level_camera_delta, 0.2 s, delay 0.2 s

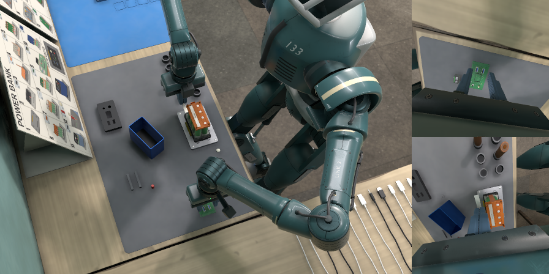R 5 1310 818, 0 100 0, 93 0 37, 0. L 80 1388 533, 0 100 0, -94 0 -35, 35. Base. Camera 1432, 5 88 47, 100 -6 0

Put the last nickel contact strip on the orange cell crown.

R555507479500502499500 L500502499500500500500
